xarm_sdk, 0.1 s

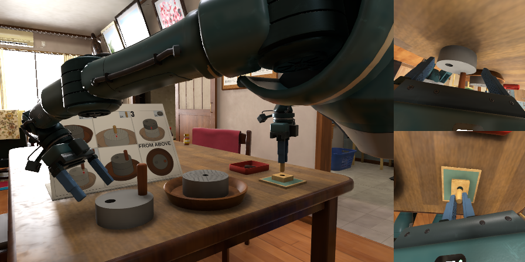R 419 -259 800, 0 -1 -100, 31 -95 1, 15. L 518 314 788, -47 -45 -76, 69 -72 0, 110. Base. Camera -124 472 978, 81 -58 -10, -58 -82 -1
right.set_servo_cartesian([419.2, -259.2, 800.1, 179.4, 0.5, 17.8])
right.set_gripper_position(113)
left.set_servo_cartesian([518.2, 314.0, 788.3, 179.9, 40.7, 43.9])
left.set_gripper_position(850)
base.move(0.0, 0.0, 0.0)

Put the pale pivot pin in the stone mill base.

right.set_servo_cartesian([423.8, -231.1, 828.2, 179.4, 0.6, 17.8])
right.set_gripper_position(0)
left.set_servo_cartesian([518.3, 314.1, 788.3, 179.9, 40.7, 43.9])
